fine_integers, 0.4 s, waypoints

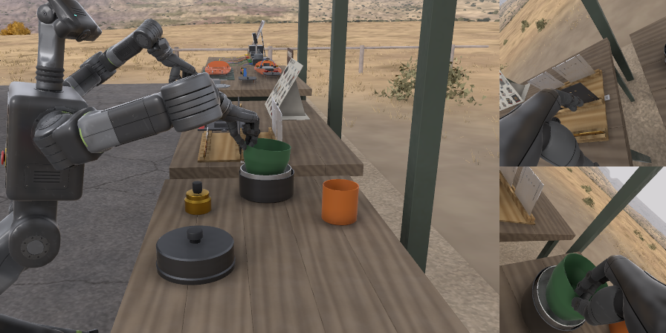R 537 -129 160, 24 5 -97, 96 17 24, 0, tips 18 42 123, 22 55 126, 6 52 124, -10 43 56, -22 42 51. L 477 219 253, 0 0 -100, -100 0 0, 96, tips 15 12 123, 23 -106 124, 6 -106 125, -10 -40 66, -21 -39 60. Camera -15 -1311 511, 41 86 -30, 90 -43 -1
53694,-12858,15954,19150,22808,2864,0,1843,4152,12348,2190,5452,12583,631,5242,12396,-1041,4279,5577,-2207,4217,5103,47692,21863,25307,22216,-22187,-29,9600,1512,1230,12299,2321,-10555,12428,595,-10619,12530,-1017,-3988,6606,-2108,-3916,5971

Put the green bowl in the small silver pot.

53681,-12870,11202,19138,22798,2875,0,1791,6303,11398,1989,3848,11881,508,4293,11861,-1015,4223,5577,-2141,4131,5071,47711,21882,25295,22213,-22181,-20,9600,1508,1199,12309,2308,-10566,12423,600,-10620,12530,-1023,-3997,6569,-2074,-3916,5976
